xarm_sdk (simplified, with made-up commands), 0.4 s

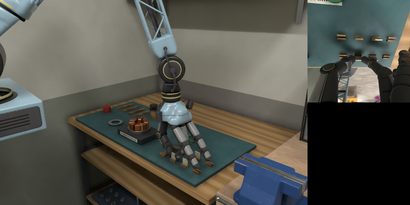R 533 -221 50, 0 -6 -100, 5 -100 6, 15, tips 0 -21 176, 30 116 165, 0 17 178, -30 117 164. Camera -25 -826 497, 59 74 -32, 78 -63 -3
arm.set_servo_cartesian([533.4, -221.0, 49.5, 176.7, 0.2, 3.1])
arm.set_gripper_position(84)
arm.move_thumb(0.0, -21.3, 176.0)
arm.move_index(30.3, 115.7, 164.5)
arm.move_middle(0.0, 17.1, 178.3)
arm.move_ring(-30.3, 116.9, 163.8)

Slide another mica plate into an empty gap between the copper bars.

arm.set_servo_cartesian([534.2, -193.5, 96.5, 176.7, 0.2, -5.1])
arm.set_gripper_position(1)
arm.move_thumb(0.0, -14.5, 174.0)
arm.move_index(30.3, 105.6, 171.1)
arm.move_middle(0.0, 8.0, 175.0)
arm.move_ring(-30.3, 107.8, 170.6)
